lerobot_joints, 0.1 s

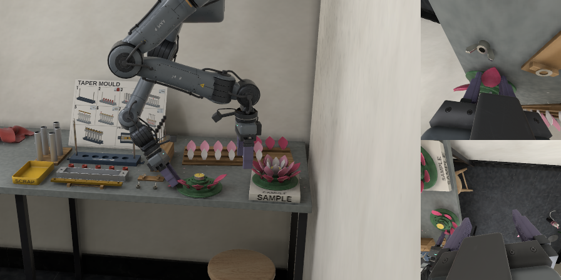R joints -52 -2 2 130 -1 -78 -1, 140 -250 242, 0 0 -100, 0 -100 0, 94. L joints -21 8 -106 35 62 -11 -110, -58 71 24, 56 -29 -78, 24 95 -18, 41. Torso joints 746. Base. Camera -158 -1797 898, 11 93 -36, 99 -12 1
{"right_j1.pos": -51.9, "right_j2.pos": -1.5, "right_j3.pos": 1.5, "right_j4.pos": 130.1, "right_j5.pos": -1.4, "right_j6.pos": -78.2, "right_j7.pos": -0.8, "right_grip.pos": 100, "left_j1.pos": -20.8, "left_j2.pos": 7.7, "left_j3.pos": -106.4, "left_j4.pos": 35.0, "left_j5.pos": 62.1, "left_j6.pos": -10.6, "left_j7.pos": -110.3, "left_grip.pos": 44, "t1.pos": 746.4, "forward.pos": 0.0, "left.pos": 0.0, "turn_left.pos": 0.0}

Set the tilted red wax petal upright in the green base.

{"right_j1.pos": -51.9, "right_j2.pos": -1.5, "right_j3.pos": 1.5, "right_j4.pos": 130.1, "right_j5.pos": -1.4, "right_j6.pos": -78.2, "right_j7.pos": -0.8, "right_grip.pos": 100, "left_j1.pos": -20.2, "left_j2.pos": 10.1, "left_j3.pos": -107.3, "left_j4.pos": 40.4, "left_j5.pos": 63.2, "left_j6.pos": -12.4, "left_j7.pos": -112.8, "left_grip.pos": 39, "t1.pos": 746.4, "forward.pos": -0.2, "left.pos": 0.0, "turn_left.pos": 0.0}
